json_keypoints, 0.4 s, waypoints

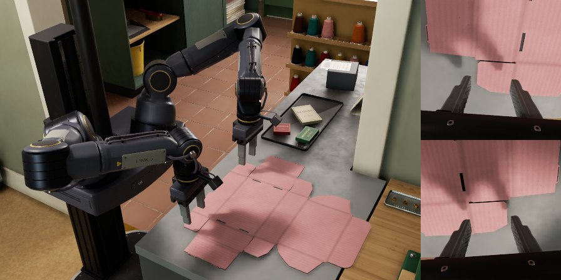R 424 -145 47, 0 8 -100, 0 -100 -8, 55. L 423 147 46, 0 -7 -100, 1 -100 7, 55. Base. Camera 1002 -901 888, -47 69 -55, 84 54 -4
{"right": {"points": [424.5, -154.4, 166.6, 424.3, -107.6, 49.9, 424.0, -182.7, 44.1]}, "left": {"points": [422.7, 155.1, 165.9, 423.6, 109.4, 48.8, 423.0, 183.8, 43.6]}, "base": [0.0, 0.0, 0.000]}

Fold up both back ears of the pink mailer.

{"right": {"points": [499.2, -157.5, 163.5, 498.8, -115.6, 46.4, 498.6, -180.7, 41.3]}, "left": {"points": [498.3, 156.9, 163.6, 498.9, 116.1, 46.3, 498.5, 180.5, 41.6]}, "base": [0.1, -0.2, 0.000]}
